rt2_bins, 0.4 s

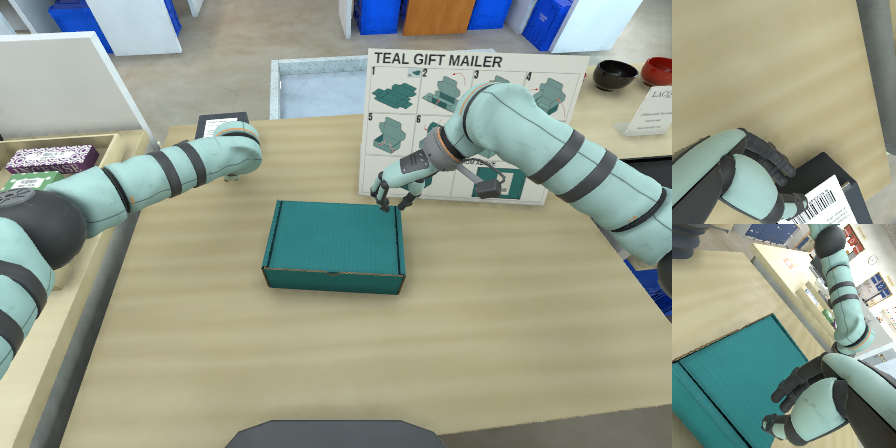R 498 -100 138, 8 0 -100, 2 100 0, 13, tips 13 27 105, 18 52 105, 3 52 106. L 704 262 73, 86 48 -16, 17 2 99, 19, tips 13 -23 105, 18 -55 105, 4 -56 105. Base. Head 0 45. Camera 148 0 547, 60 0 -80, 0 -100 0

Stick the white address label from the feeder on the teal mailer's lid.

0 128 128 128 128 128 128 214 128 128 128 128 128 128 128 128 128 140 131 129 128 128 126 192 128 128 128 128 128 128 128 128 128 128 128 128 128 128
